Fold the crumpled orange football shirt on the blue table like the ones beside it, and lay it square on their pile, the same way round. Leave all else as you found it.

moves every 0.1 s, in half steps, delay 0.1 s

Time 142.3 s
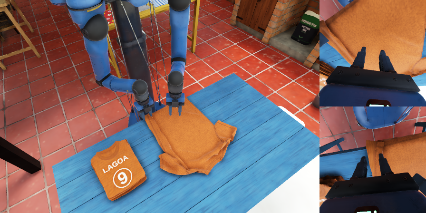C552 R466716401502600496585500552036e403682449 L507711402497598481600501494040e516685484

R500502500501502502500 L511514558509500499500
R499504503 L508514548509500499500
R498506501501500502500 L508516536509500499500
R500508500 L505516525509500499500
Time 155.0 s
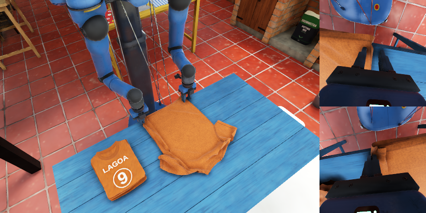C552 R458722396500600500586500551003e406681454 L526724437500600500586500552037e512682514

L500504500
hold
L501502502
hold
L504502502
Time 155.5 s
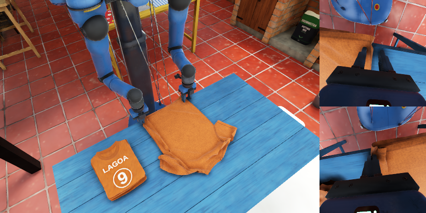C552 R458722396500600500586500551003e406681454 L526724437500600500586500552037e512682514

L505502504
L505502504
L505502504
L508502504
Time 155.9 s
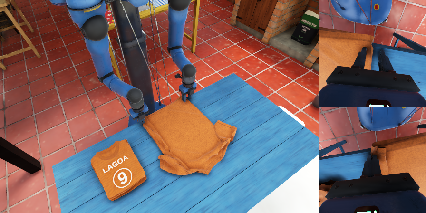C552 R458722396500600500586500551003e406681454 L527724438500600500586500552037e511682514

L508502504
L509502506
L509504506
L509504506
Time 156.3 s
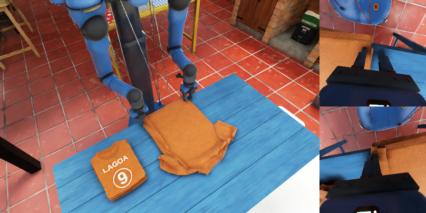C552 R458722396500600500586500551003e406681454 L528724439500600500586500552037e510681515

L510502508
L513502508
L513504508
L511502509
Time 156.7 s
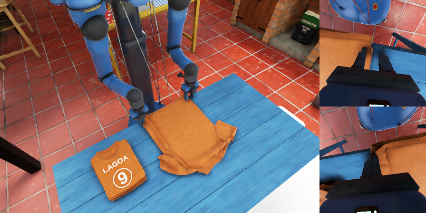C552 R458722396500600500586500551003e406681454 L530724440500600500586501552038e509681515

L511502509
L513504508
L513502508
L510502508
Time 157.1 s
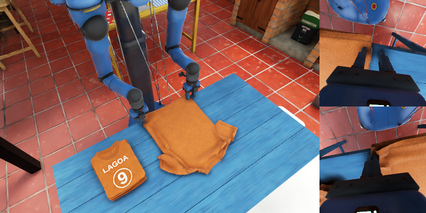C552 R458722396500600500586500551003e406681454 L533724441499600500586501552038e507681515

hold
L504502502
hold
hold
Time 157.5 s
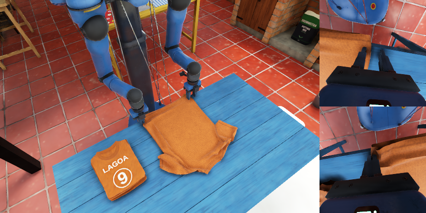C552 R458722396500600500586500551003e406681454 L534724442499600500586501552038e506681516

hold
hold
hold
hold
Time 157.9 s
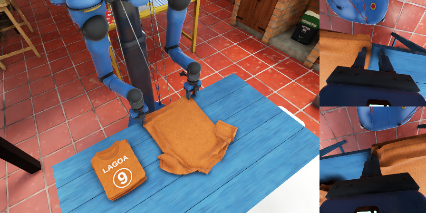C552 R458722396500600500586500551003e406681454 L534724442499600500586501552038e506681516

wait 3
L502488499498500497500
L502478499497500495500
L502476499495498496500
L499478496495500496500
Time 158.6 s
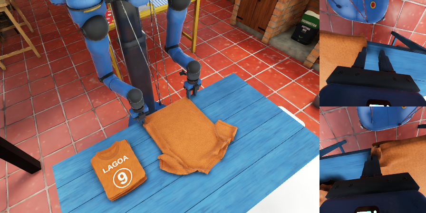C552 R458722396500600500586500551003e406681454 L534722442501600498586500551037e506681516

L495480489495506496500
L491482480493510497500
L484484465493512500500
L477484453493514500500
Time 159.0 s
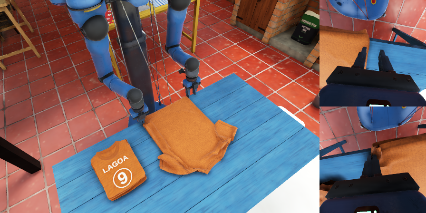C552 R458722396500600500586500551003e406681454 L533717440504600494587500548037e508681516

L471486440494514499500
L465486432494514499500
L464486426492514498500
L462488419492514498500
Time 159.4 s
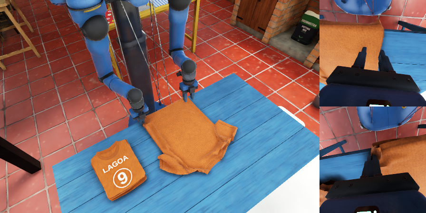C552 R458722396500600500586500551003e406681454 L527714427503599489592501539037e514683508

L461492418493514500500
L459492419493514500500
L461494422493514500500
L465496424493512500500
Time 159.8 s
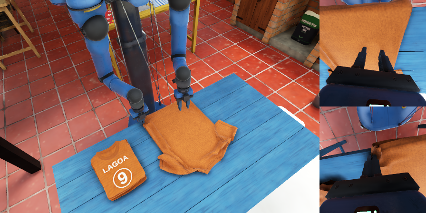C552 R458722396500600500586500551003e406681454 L518712409503598483596502529037e516685493

L466498426496510501500
L465498424497510499497
L466500422500510500500
L464500418500508500500
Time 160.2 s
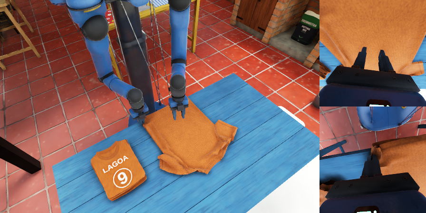C552 R458722396500600500586500551003e406681454 L510712392502598480598502520037e515685478

L461500415499508498500
L461500411499508498497
L461500411500508500500
L462500412498508501500
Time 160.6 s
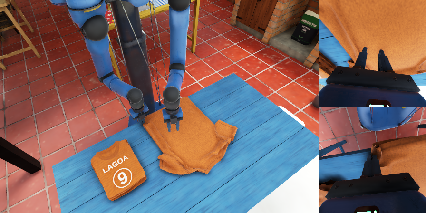C552 R458722396500600500586500551003e406681454 L502712373502598480599501514034e512680460

L464500416497508499500
L465500417499510498500
L467502423499510498497
L471502430499508498500
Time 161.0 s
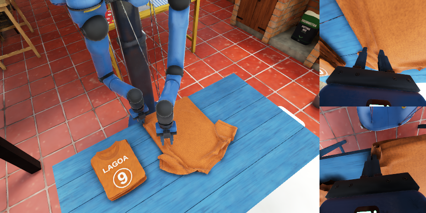C552 R458722396500600500586500551003e406681454 L493712352501598480600501506031e507670439

L475502439500508500500
L479500449500508500500
L483502461499508498500
L488502472497508499500
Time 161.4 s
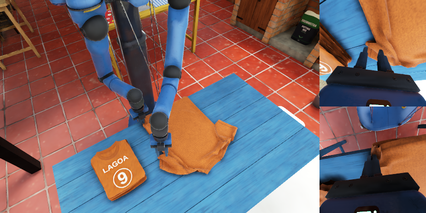C552 R458722396500600500586500551003e406681454 L487713339500598480600500500031e503661428

L492504481
L497508488500502500500
L496514491
L497520492
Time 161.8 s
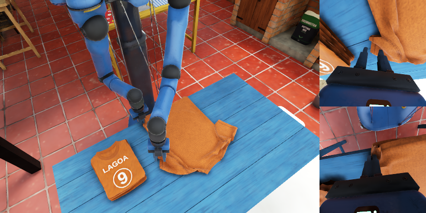C552 R458722396500600500586500551003e406681454 L486714335500598480600500497031e503658425

L497526492
L498526494
L499528496
L499528498
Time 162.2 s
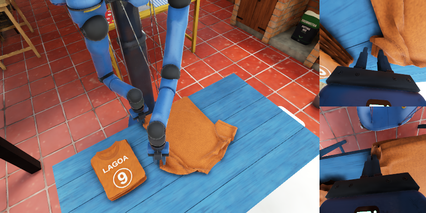C552 R458722396500600500586500551003e406681454 L485720334500598480600500497031e502656423

L500516500
L500504500
hold
hold
hold
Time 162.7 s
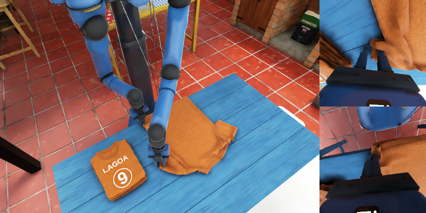C552 R458722396500600500586500551003e406681454 L485724333500598480600500497031e502655423

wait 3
L500502500
hold
L500500500500500500495
hold
L500502500
hold
L500502500500500500494
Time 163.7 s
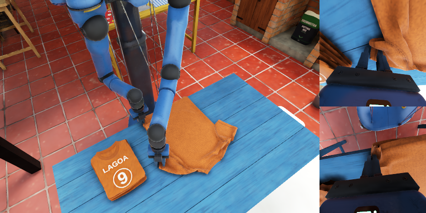C552 R458722396500600500586500551003e406681454 L485724333500598480600499497026e502655423

hold
L500500500500500500494
L502502499
hold
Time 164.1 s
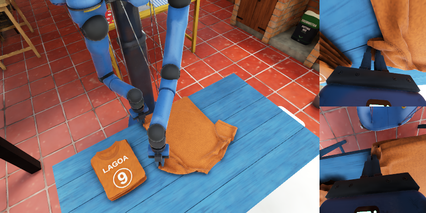C552 R458722396500600500586500551003e406681454 L485724333500598480600499497014e502655422

hold
L501502502498500501496
hold
L503502501
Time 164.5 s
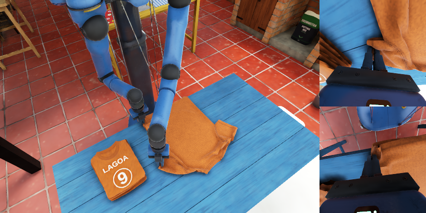C552 R458722396500600500586500551003e406681454 L485724333500598479600499497010e502655423

hold
L500504500502500499497
L500504500
L500504500500500500495
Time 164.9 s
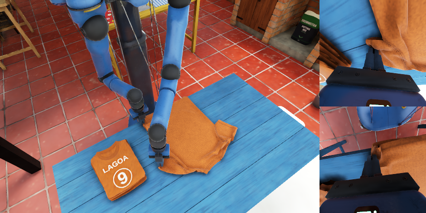C552 R458722396500600500586500551003e406681454 L486724333500598479600499497003e502655423

hold
hold
hold
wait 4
R502494499499500498500 L501494502499496503500
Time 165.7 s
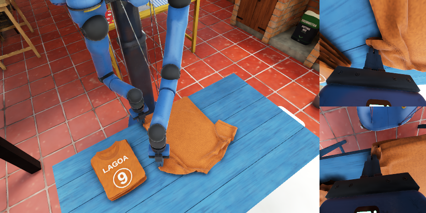C552 R458722396500600500586500551003e406681454 L486724333500598479600499497003e502655422

R502490499496500498500 L501484502499492503500
R501488502496500498500 L503476501499490503500
R502486503496500498500 L505472504499490503500
R502486503496500498500 L508472504499490503500
